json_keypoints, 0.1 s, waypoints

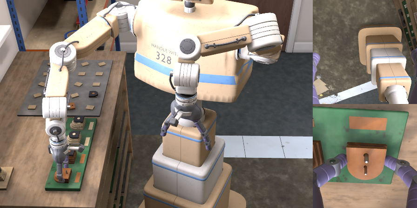R 485 -292 842, 1 -4 -100, 91 42 -1, 49, tips 0 -32 146, 0 34 147. L 412 162 1123, 0 0 -100, 0 -100 0, 126, tips 0 75 146, 0 -74 147. Base. Camera 1316 557 2022, -69 -38 -61, -46 89 -3
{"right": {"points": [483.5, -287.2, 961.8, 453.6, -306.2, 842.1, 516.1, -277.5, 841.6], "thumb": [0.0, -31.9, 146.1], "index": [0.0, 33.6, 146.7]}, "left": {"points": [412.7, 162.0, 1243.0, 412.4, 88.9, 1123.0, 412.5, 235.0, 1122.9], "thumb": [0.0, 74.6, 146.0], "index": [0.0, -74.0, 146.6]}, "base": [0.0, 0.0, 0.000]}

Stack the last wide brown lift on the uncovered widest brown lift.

{"right": {"points": [483.6, -287.0, 960.0, 449.3, -308.1, 840.3, 521.1, -275.2, 840.0], "thumb": [0.0, -37.3, 146.3], "index": [0.0, 38.2, 146.9]}, "left": {"points": [412.4, 161.6, 1242.5, 412.3, 88.4, 1122.6, 412.3, 234.5, 1122.5]}, "base": [0.5, 0.1, 0.000]}
